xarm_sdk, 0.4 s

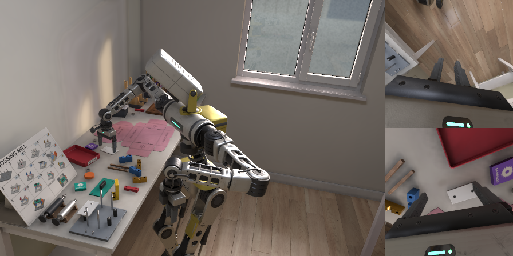R 283 -504 63, 0 1 -100, 38 -93 -1, 110. L 330 370 232, 0 -1 -100, 1 100 -1, 28. Base. Camera 812 1211 1072, -49 -75 -44, -85 52 6
right.set_servo_cartesian([282.8, -503.5, 62.7, -179.6, -0.4, 22.3])
right.set_gripper_position(847)
left.set_servo_cartesian([329.8, 370.1, 232.1, -179.7, -0.2, 179.6])
left.set_gripper_position(213)
base.move(0.0, 0.0, 0.0)

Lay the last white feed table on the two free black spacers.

right.set_servo_cartesian([256.3, -555.0, 45.8, -179.7, -0.1, 30.0])
left.set_servo_cartesian([329.9, 370.1, 232.1, -179.7, -0.2, 179.6])
